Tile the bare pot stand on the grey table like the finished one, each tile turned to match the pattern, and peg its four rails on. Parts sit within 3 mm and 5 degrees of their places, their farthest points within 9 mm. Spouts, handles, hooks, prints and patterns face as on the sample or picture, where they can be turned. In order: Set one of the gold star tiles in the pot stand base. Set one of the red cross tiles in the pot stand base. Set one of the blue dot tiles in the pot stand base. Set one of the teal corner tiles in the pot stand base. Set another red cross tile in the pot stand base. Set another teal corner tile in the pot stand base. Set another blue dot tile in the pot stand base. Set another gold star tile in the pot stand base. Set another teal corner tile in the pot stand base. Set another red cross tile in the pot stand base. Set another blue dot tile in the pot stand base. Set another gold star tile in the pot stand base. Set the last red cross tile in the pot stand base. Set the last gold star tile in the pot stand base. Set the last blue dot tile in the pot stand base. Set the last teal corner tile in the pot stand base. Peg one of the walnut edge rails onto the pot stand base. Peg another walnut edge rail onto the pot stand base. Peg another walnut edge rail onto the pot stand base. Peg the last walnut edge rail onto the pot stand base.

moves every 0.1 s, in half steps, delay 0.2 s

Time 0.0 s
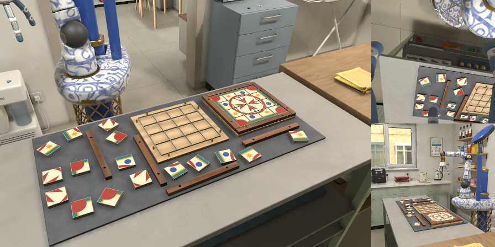C537 R362591491500600500599500513142t500418647i571541647m429541647e363540571

hold
B502500502
B509499508
B517498517
B525498525
B532498532
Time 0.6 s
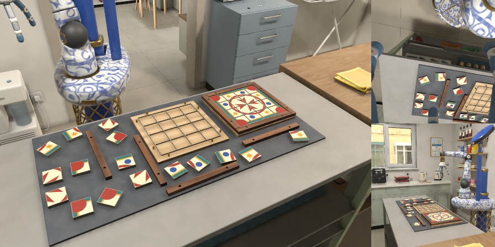C537 R365591485500600500599500516142t500418647i571541647m429541647e363540567

B538497537
B542497541
B544497543
B545497544
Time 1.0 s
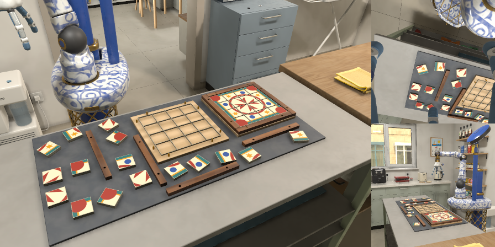C537 R377591466500600500596500528142t500418647i571541647m429541647e366540549

B544497543
B541498540
B536498536
B530498530
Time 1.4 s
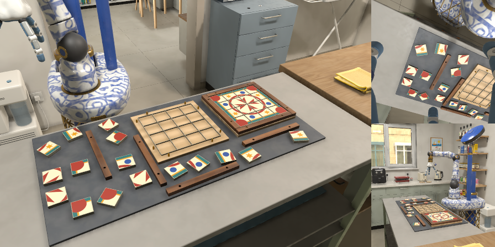C537 R393591448500600500592500540142t500418647i571541647m429541647e371540528

B523498523
B516498515
B507499507
hold
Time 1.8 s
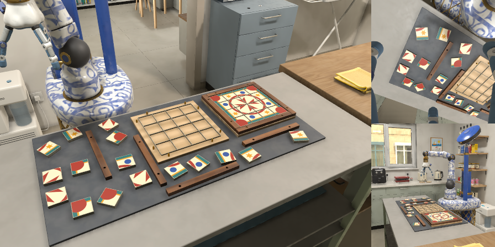C537 R401591440500600500589500545142t500418647i571541647m429541647e375540516

hold
hold
hold
hold
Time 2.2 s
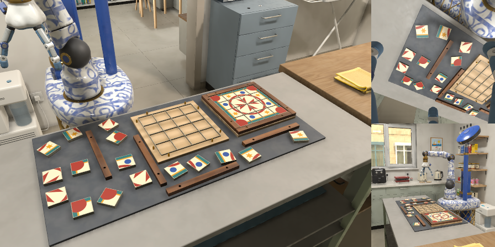C537 R402591440500600500589500546142t500418647i571541647m429541647e375540516

R496530498t500502500i499499500m501499500
R491564492t500507500i494497500m506497500
R487592487t500512500i490494500m510494500
R485612484500498500500t500511500i490495500m510495500
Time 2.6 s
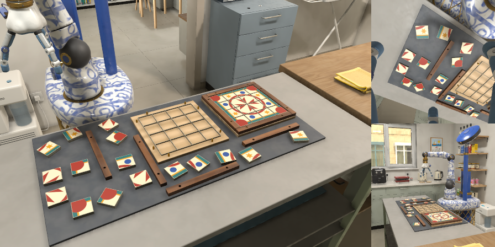C537 R400600439500600500589500546138t500423647i567538647m433538647e375541516

R483624485t500508499i491495499m509495499
R483622485t500506500i491495500m509495500
R484604487t500505500i491494500m509494500e542492469
R488588489498498501500t500506500i490494500m510494500
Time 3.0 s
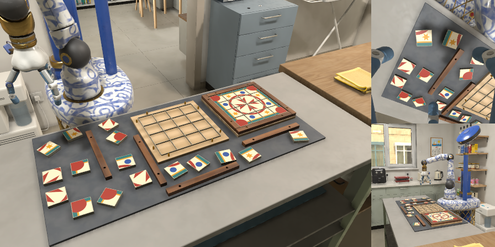C537 R397624436500600501589499546114t500434647i556532647m444532647e381539512

R491580492t500507500i490494500m510494500
R490580488t500508500i490494500m510494500e670506443
R486588483496500501500t500508500i490494500m510494500e655524421
R485584484t500508500i496498500m504498500
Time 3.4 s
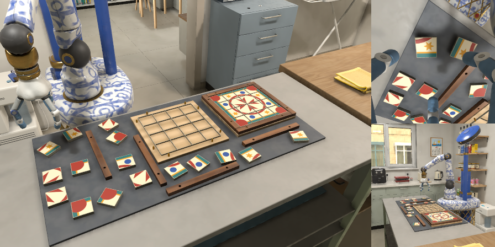C537 R395645433500600501588500547087t500444647i542524647m458524647e406538502

R487558490t500508500i496498500m504498500
R494530499t500508500
R500510500t500501500i496498500m504498500
Rt500510499i485491497m515491497
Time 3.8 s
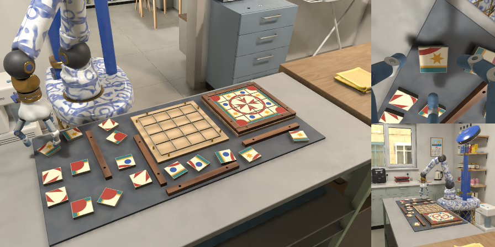C537 R393656431500600500588500547074t500452647i538522647m462522647e418543490

Rt500504500i499500500m501500500
Ri503502500m497502500
R500516500500498500500i507504501m493504501
R501538502
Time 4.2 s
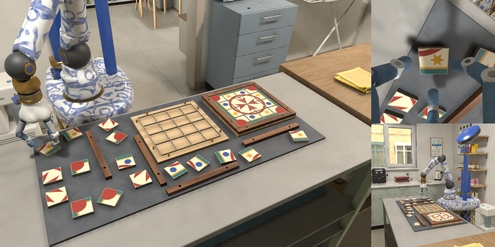C537 R393657431500600499588500548066t500458647i534520646m466520646e418543490

R501542502
R500530500t500502500i499499500m501499500
R498518501500500500500t500507500i493496500m507496500
R500510500t500512500i490494500m510494500
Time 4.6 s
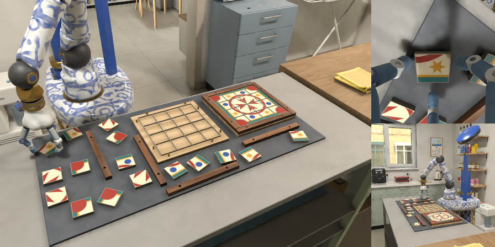C537 R393665431500600500588500548067t500459647i536521647m464521647e420545484

Rt500512500i489494500m511494500
Rt500499500i501500500m511494500
Rm511494500
Rt500506498i495495498m502499499
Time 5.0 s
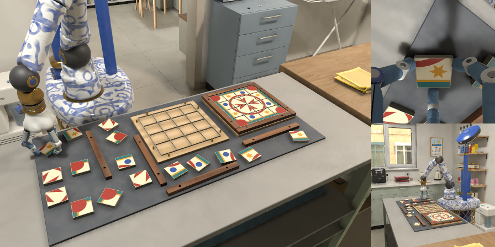C537 R393665431500600500588500548054t500463648i533520648m475515647e420546483

Rt500512498i488493497m502499498
Rt500513497i487492496m501499497
R500500500m504497498
Rt500509498i491489497
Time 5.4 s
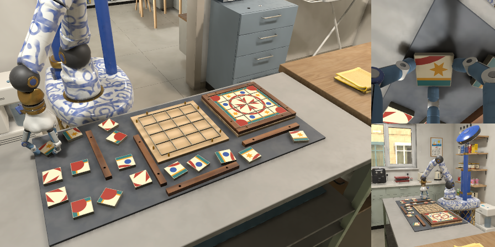C537 R393665431500600500588500548050t500466647i530521647m477514646e420546483

Rm505497498
hold
R500498500i492489497m504498498
R500482500t500508498i493489498m503499499e503496513
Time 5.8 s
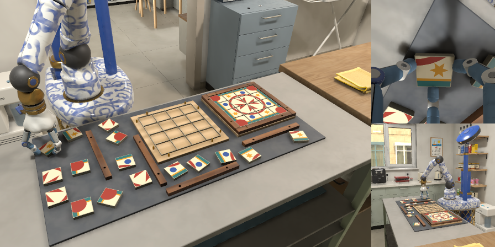C537 R393665431500600500588500548049t500466647i530521647m477513646e420546483

R503460500i494490498m501499500
R524448504500516500500t500507498m501500500
R549446507500536500500m500499500
R580464510500556500500e527494553
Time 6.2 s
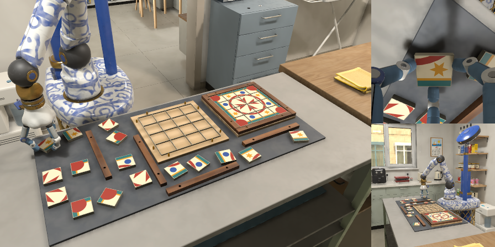C537 R395658432500600499590500544050t500465647i532520647m477514646e420543489

R604484514500574500500i494491498e556508544
R616496517502582499500i494492498e574518541
R619500517502582499500m500501500e582528541
R618500515500584500500e588536545
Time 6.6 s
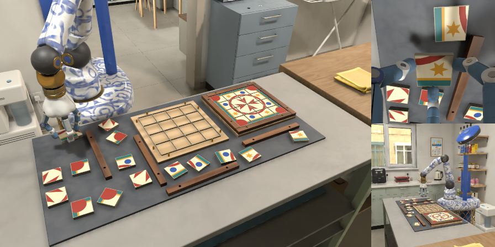C537 R416653435500600500600500494050t500465647i532520647m477514646e430544500

R618500515499584498500e587544548
R618500515500584497500i493493498m502498499e585552547
R618500515500584497500e578558545
R621502516500584497500e570560546
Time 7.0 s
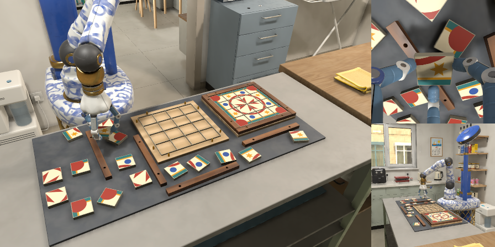C537 R442653439499600500576501435051t500465647i532520647m477514646e450554511

R618502515500582497500i494492498m501500500e563562539
R609506514500578497500e554560531
R600510512500570497500e544556523
R577512510500554497500
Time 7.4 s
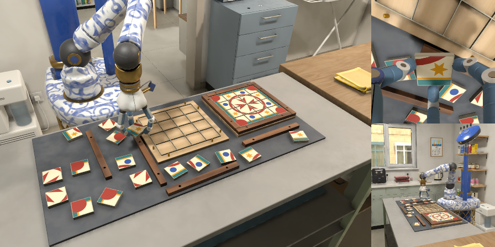C537 R470654443499600500518500402050t500465647i532520647m477514646e464568521

R552514507500538497500
R527510501500522497500
R510506500
hold
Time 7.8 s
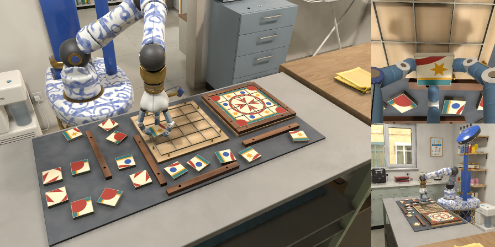C537 R480656445500600500494500400050t500465647i532520647m477514646e469575523

hold
hold
hold
R497504505497498505500
R496510508495498509500
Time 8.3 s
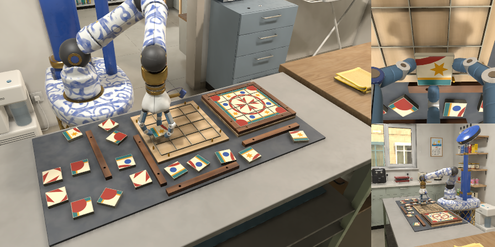C537 R480656445500600500494500400050t500465647i532520647m477514646e469575523

R498512507496498508500
R498512501
R500514500
R500518500t500505499i495494499
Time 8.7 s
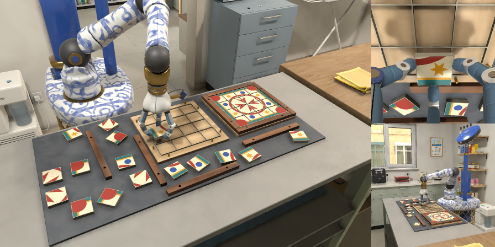C537 R479658446495600498495497400050t500465647i532520647m477514646e470578525

R500514500t500502500i498498500
R500508500t500499500i501500500m499500500
R500504500t500499500i501500500m498501500
Rt500498500i502501500
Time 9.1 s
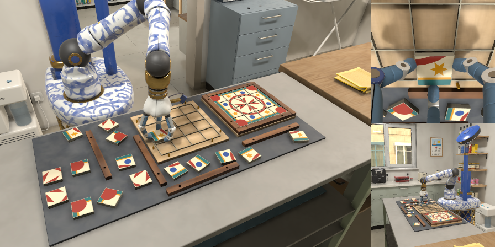C537 R479662446495600498495497400051t500465647i532521648m477514646e471579525

Rt500498500i502501500m497502500
Rt500495499i505502499m493504500
Rt500494499i505502499m489506500
Ri503500499
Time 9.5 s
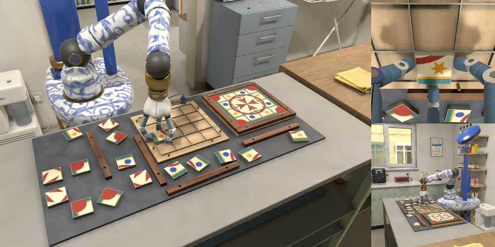C537 R479662446495600498495497400056t500462647i534522648m475515646e471579525

Rt500499500i500499500m493503501
Ri499498500
R500496500
R500480500e498498504
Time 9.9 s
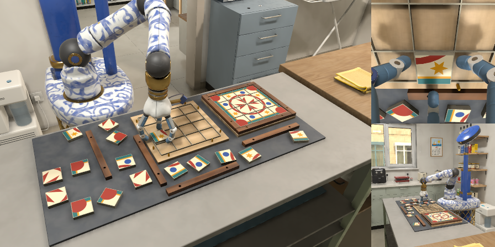C537 R479662446495600498495497400069t500457646i538522647m464521646e471579525

R496464498e494490505
R478466482500496500500e492482486
R456476461502490499500e491480463
R433490439502486499500e492480439
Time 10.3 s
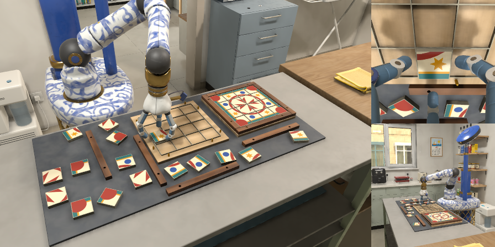C537 R478657445495600497496497400069t500458647i537521647m463521647e470576524

R417496426502482499500e490480421
R411500418502480499500e485482412
R411500418502480499500e480488408
R409498419500480500500e477492408
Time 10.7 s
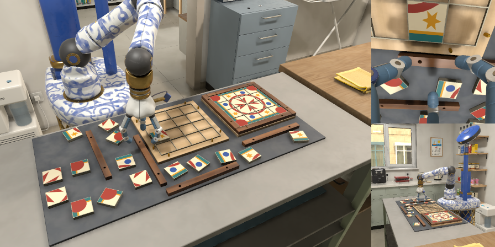C537 R461655429497600499510499400069t500458647i537521647m463521647e467572508

R411498418500480500500e471494407
R412500420500478500500e466500407
R409500419500478500500e461504408
R409500419500480500500e456508407
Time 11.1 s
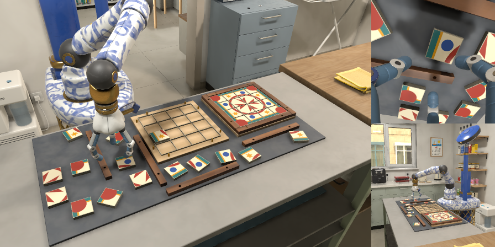C537 R444655413498600499523500403069t500458647i537521647m463521647e461571487

R412500420500480497500e450514409
R420504426499482498500e449518418
R427510435499484498500e453520430
R445512452499488498500
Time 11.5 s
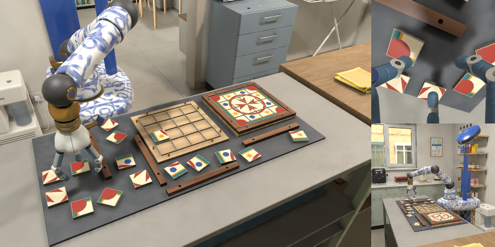C537 R422655393500600500540500408069t500458647i537521647m463521647e450574467

R465512466500492500500
R483506485498496501500
R496502495
hold
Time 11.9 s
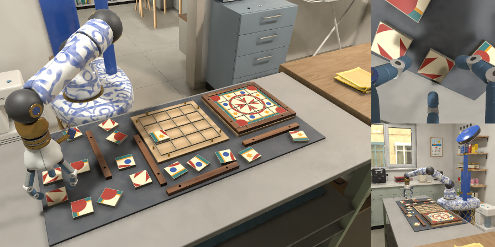C537 R413658385500600501546501411069t500458647i537521647m463521647e444577458

hold
R503516500
R506534501500502500500
R503536500
